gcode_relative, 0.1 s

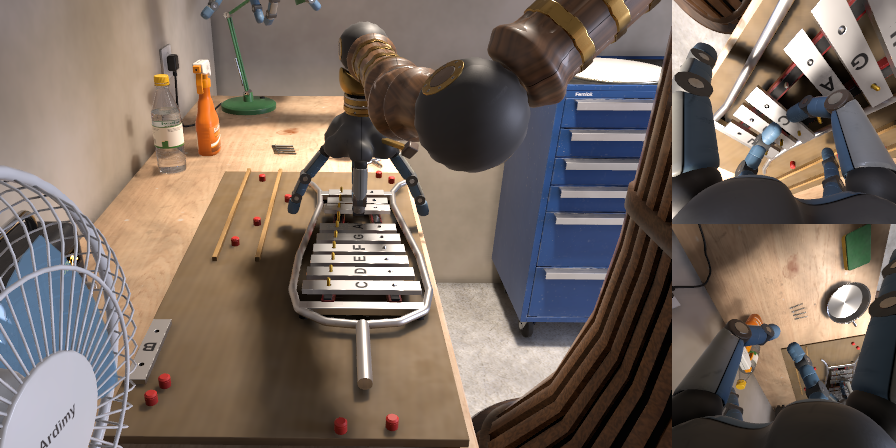R 728 -570 310, 0 0 -100, -54 84 0, 23, tips 0 -21 179, 146 0 158, 0 21 179, -144 0 159. L 508 -52 47, 1 -4 -100, -1 100 -4, 18, tips 0 18 164, 118 0 176, 0 -19 164, -115 0 177. Base. Camera 534 932 499, 1 -90 -44, -100 -1 0

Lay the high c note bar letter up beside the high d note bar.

T2 G91 G1 X0.0 Y0.0 Z0.0 A0.0 B0.0 C0.0 S3.0
T2 M100 (thumb) 0.0 4.0 4.0
T2 M100 (middle) 0.0 -6.0 7.0
